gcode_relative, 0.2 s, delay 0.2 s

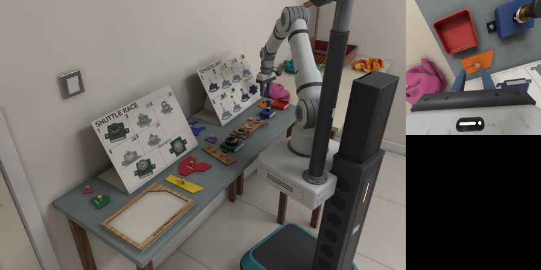R 543 -285 60, 0 1 -100, 0 100 1, 36. Base. Camera -589 1071 844, 67 -54 -51, -64 -77 -3

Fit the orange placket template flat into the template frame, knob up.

G4 P0
